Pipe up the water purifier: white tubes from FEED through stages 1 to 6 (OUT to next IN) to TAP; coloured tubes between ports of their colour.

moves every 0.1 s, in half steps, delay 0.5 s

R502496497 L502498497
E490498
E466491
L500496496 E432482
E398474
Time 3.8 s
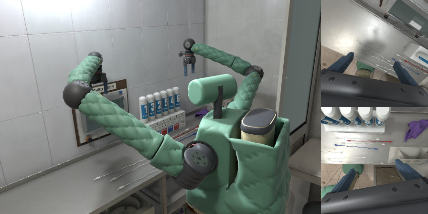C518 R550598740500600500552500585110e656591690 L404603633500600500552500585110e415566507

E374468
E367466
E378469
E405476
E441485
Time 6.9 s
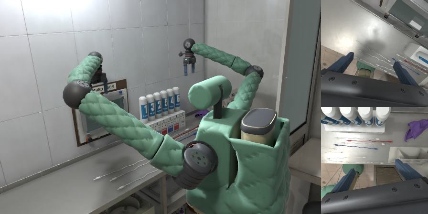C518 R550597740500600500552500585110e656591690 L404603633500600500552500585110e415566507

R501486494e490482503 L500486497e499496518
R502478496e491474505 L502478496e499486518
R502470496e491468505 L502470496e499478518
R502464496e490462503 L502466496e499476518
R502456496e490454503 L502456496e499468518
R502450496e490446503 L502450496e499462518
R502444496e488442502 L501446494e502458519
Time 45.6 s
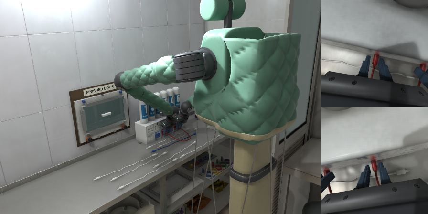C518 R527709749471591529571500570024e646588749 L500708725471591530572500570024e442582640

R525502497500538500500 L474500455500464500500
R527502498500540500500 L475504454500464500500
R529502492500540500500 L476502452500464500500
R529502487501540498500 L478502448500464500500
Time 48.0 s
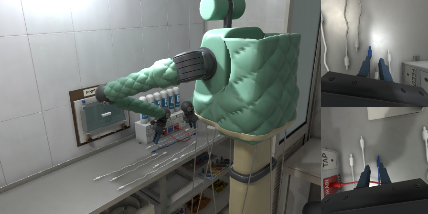C518 R557704735528591530573500432024e655602743 L480704672466591478445500584024e420594606

hold
hold
R498508496 L500508496
R498522496 L502522497
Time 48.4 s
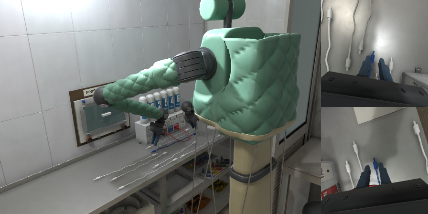C518 R559705735531591526564500424024e656603742 L479705669469591474436500577024e419595602

R499542497 L503542495
R498552499 L504554498
R498546499 L503550495
R498532499502500501500 L500532496
L499514497
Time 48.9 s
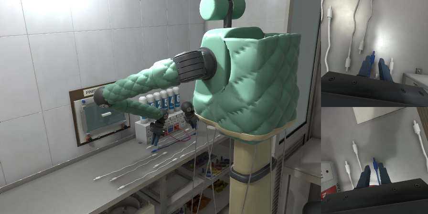C518 R559707735531591526565500424024e655605741 L479707668469591474436500577024e419597603

R500502496
hold
hold
R499500497500500500476 L502500497501500498476
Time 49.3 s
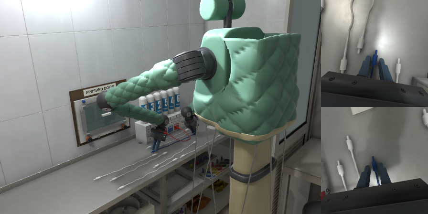C518 R559717735531591526564500424024e653609740 L479717668469591474436500577024e422602603

hold
hold
hold
hold
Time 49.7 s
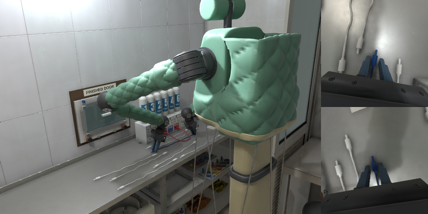C518 R559717735531591527565500424024e653609740 L479717668469591474436500577024e422602604

hold
R501492498 L500494496
R500480496 L502482497
R510462485 L513464487
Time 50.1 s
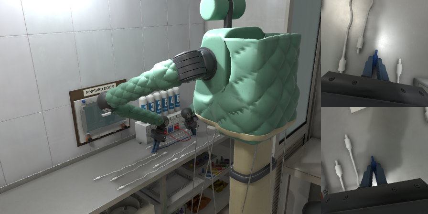C518 R559717735531591526564500424012e653609740 L480717668469591474436500577012e422602603

R527448465e517478506 L531450470
R544442448 L548442450
R557440434 L560438438
R553430441500498500500 L555430445499502502500
R532414461498492499500 L538416465499508502500e491464511
R502422482499482497500 L519424493498516499500
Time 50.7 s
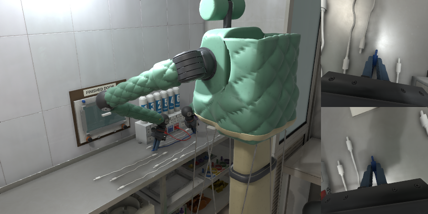C518 R561711732531591527564500424012e656606740 L482712666469592474436500577012e420600602

R479450496501470498500 L505450515498526499500
R466478502501464498500 L499480528500534500500
R461484506500460500500 L498486534500538500500
R458488507500460500500 L499488535500536500500
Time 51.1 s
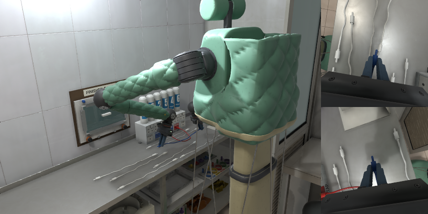C518 R571697721530592527567501425012e666600740 L493697656468591475438499578012e418596601

R459490510500460500500 L497488538502536501500
R455492512500460500500 L496492540502536501500
R452496513500460500500 L493494545500536500500
R448496515500460500500 L492498547501536498500
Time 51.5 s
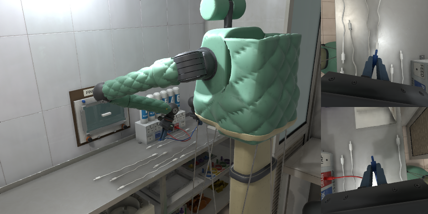C518 R565690722523591534582500443012e664596742 L494690661464591482456500590012e418589606

R448496515500460500500e468486513 L491498549501536498500
R448496515499460502500 L491498549500536500500
R451498514499460502500 L494496548500536500500
R451496514502460501500 L495496549502538501500
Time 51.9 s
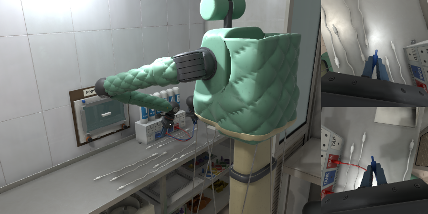C518 R556689724513591539595500469012e659595744 L493689670460591492481500598012e420584612

R450496511502460501500 L496496547502536501500
R451496510500460500500 L497498546500536500500
R450496511500462500500 L496498547501536498500
R451500510500462500500 L496500547501536498500
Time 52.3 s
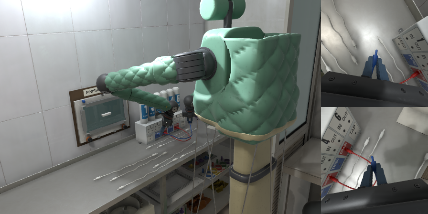C518 R546689728501591540600500497012e655592747 L491689680460591503507500600012e422579617

R452506505500460500500 L500504545500536500500
R453512504500458500500 L506510544502536501500
R458518500500460500500 L507516542503536499500
R461526499500462500500e465496507 L509526539501536498500
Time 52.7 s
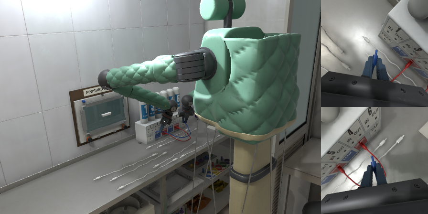C518 R535689731490591540597500526012e650589748 L490689691462591513533500594012e423574621

R460534496499462502500 L509536539500534500500
R463546498500468500500 L509550531500528500500e529522530
R475562499500482500500 L502562523500516500500
R484562499 L499560513
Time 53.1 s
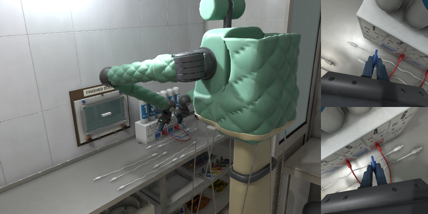C518 R526692733479591535585499553012e646588749 L491692701466591523556500583012e425572625

R491548499 L497546505500502500500
R496524500 L497524501
R499508497
L502500497
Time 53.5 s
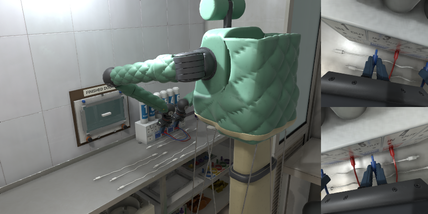C518 R519702733472591529572500569012e639590750 L492702708471591529571500570012e430575629

hold
L499498497
hold
hold
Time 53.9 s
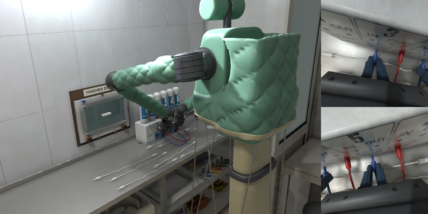C518 R517710734472591529572500570012e637594749 L492709709472591529572500570012e432580630

R499496497
hold
hold
R496496502500498500500 L496498502
R490496508 L490498508
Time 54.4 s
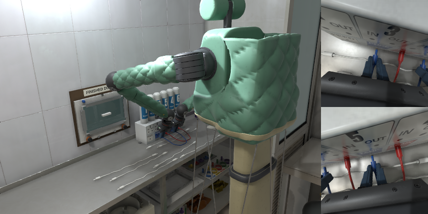C518 R517710734472591529572500569012e637594749 L492709709472591529572500570012e432580630

R484496514 L484496514
R481496516 L481496519
R480494521502500501500 L479496518503500502500
R477492526505500503500 L474494519507500504500
R476492527507500507500 L472492523
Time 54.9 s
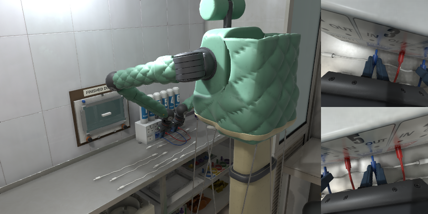C518 R517709735471591529571500570012e636594749 L491710710472591529571500570012e432580630

R473490532509502508500 L467492527507500507500
R475490529 L467492527
L474496519
R482490522 L481498512504498505500
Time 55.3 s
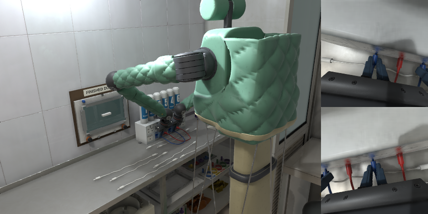C518 R514709737472592528571500570012e634594749 L489709713472591530572500570012e432580630

R489490514507500504500 L490498505502498504500
R496492507505500503500 L496500500502498501500
R500494500502500501500 L501500494500498500500
R499494497 L503502492
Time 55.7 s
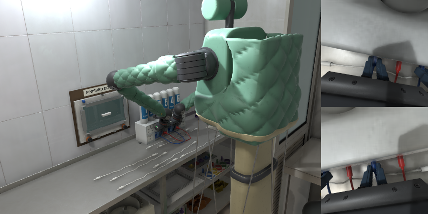C518 R513710738472592529571500570012e632594749 L487709714472591530572500569012e432579630

R499494497
hold
hold
R499494497502500501512 L501500494498500499512
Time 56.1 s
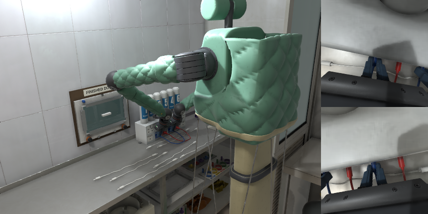C518 R513710738472592529571500570012e633594749 L487709714472591530572499570012e431579630

hold
L503500492
hold
R502492497 L500494496
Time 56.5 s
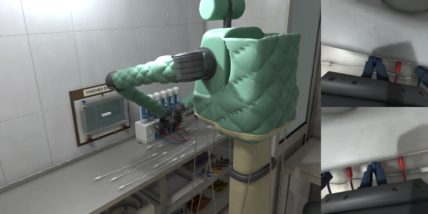C518 R513710738472591529571500570012e634594749 L487709714471591530572500570012e431579630

R503482495e492488505 L503482495
R508468495500504500500 L504468490500498500500
R515456495500510500500 L503454483500490500500
R523458500500518500500 L499456476500482500500
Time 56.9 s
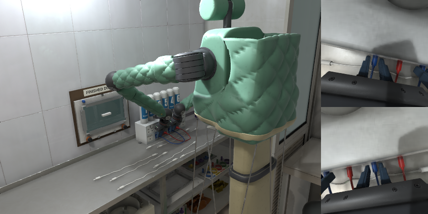C518 R513709738471591530571500570024e634594749 L488709713471591530572500570024e431579630

R529472506500528500500 L490472470500472500500
R534490514500534500500 L487494468500466500500
R536502518500538500500 L486504470500462500500e504522498
R538502519500538500500 L487502471500462500500
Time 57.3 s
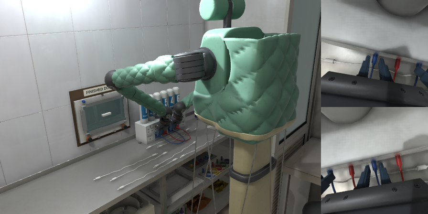C518 R515704738472591530573500568024e636591750 L488704712471591529570500572024e430576629

R541502518501538498500 L492500471500462500500
R543500518501538498500 L496502472500462500500
R544500516500538500500 L499502471500462500500
R547500515500536500500 L501500472500464500500
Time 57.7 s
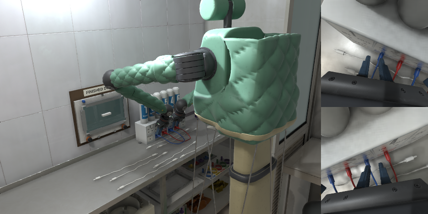C518 R521701740479591536587500550024e641591749 L486701706465591521552500586024e428577627

R549500516500538500500 L503500473500462500500
R547498515501538498500 L504500474500462500500
R547500515501538498500 L505500477500462500500
R545498514500538500500 L504500474500462500500
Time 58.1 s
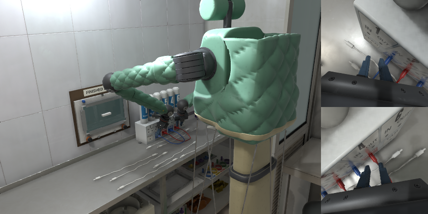C518 R530702745490591540597500524024e645594748 L485702701461591511527500596024e428582625

R545498514500538500500 L506500475500464500500
R545498514500538500500 L505498477500464500500
R545498514503538499500 L507498478500462500500
R545498514502538501500e508500498 L508500476500462500500
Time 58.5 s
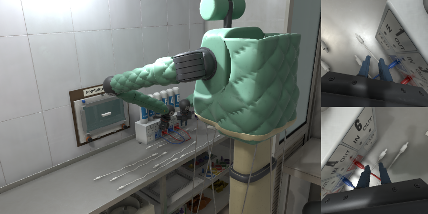C518 R540702748501591541600500497024e650595746 L486702696459591500500500600024e428586623

R544500513500538500500e506500499 L507500478500462500500
R542500517500538500500e507504497 L505500480500462500500
R538502514501538498500 L504504482500462500500
R536502513500538500500 L505504484500464500500
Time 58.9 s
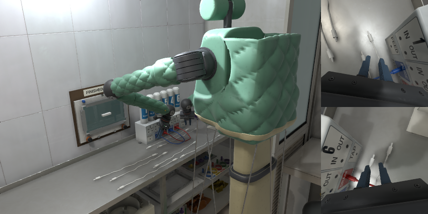C518 R550703752512591539595500470024e655596745 L487703692461591489473500596024e429591621

R531502510500534500500 L505504484500466500500
R525500509500528500500 L506502487500472500500
R517500503500518500500 L502502489500480500500
R512500500500510500500
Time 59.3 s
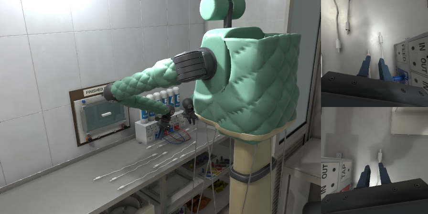C518 R558703756522591535584500446024e659596744 L488704688465591479448500585024e429596619

R506498499 L500498496501496498500
R501496498501502498500
hold
R499496497500500500500
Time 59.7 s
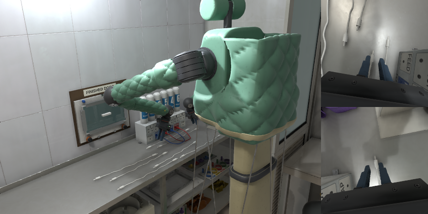C518 R564704758528591529571500430024e661596743 L489705686470591472432500573024e429600617

R501502498 L501502498
R501512498 L502512497502502501500
R498526499 L503526495501504503500
R498546499 L503546492499506502500
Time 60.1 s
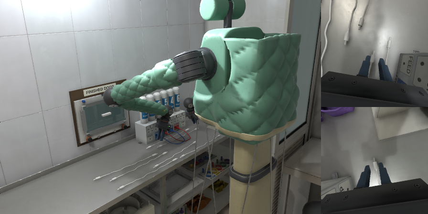C518 R564704758530591529570500428024e661596743 L489705686471592472430500572024e429600616

R498554499 L503554495
R500544500 L500546496
R501524498 L499526497
R500510496 L499510497
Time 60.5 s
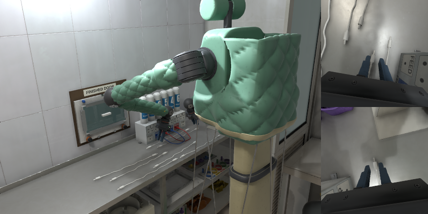C518 R564707758529591528570500428024e660598743 L490708686470591472431500573024e430602616

L499500497503502499500
R499498497
hold
R499498497500500500476 L499500497500500500476
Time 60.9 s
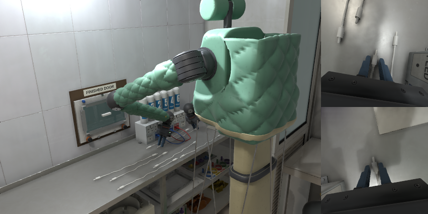C518 R564717759530591528570500428024e657602742 L490717685470591472433500574024e433606617

hold
hold
hold
hold
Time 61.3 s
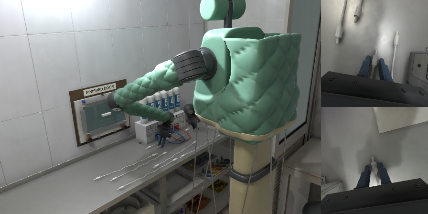C518 R564717758529591529570500428024e657602742 L490717685470591473433500574024e433606617

hold
R499494497 L498496499
R500482496 L501484498
R506466487 L511468490
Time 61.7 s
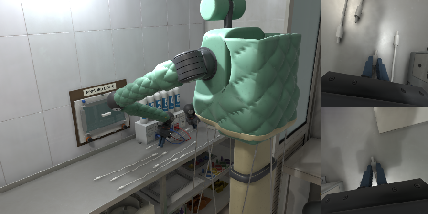C518 R564717758529591529570500428012e657603742 L490717685470591473433500574012e433606617

R523452467 L529454473
R544452448 L548454450
R567464431 L568464429
R575468422 L575468422
R572456427 L572458427
R553438441498498499500e546464494 L554438444498502499500
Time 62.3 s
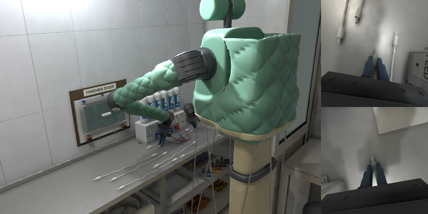C518 R565713757529591529570500428012e661600742 L491714684470591473433500574012e431604616

R524422461498490499500 L533420469498510499500
R497420479500480500500 L514420497498520499500
R475444491501470498500 L501446517500530500500
R463466498501464498500 L495468527500534500500
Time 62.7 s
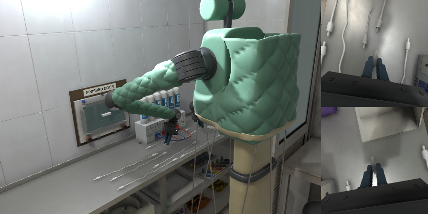C518 R578706743529591529570501429012e675595739 L505706671469591474433499575012e430605614

R457478501500460500500 L492478532500538500500
R454480502500460500500 L487480536500540500500
R451486503500460500500 L484486537500538500500
R446490507500460500500 L482492541502538501500
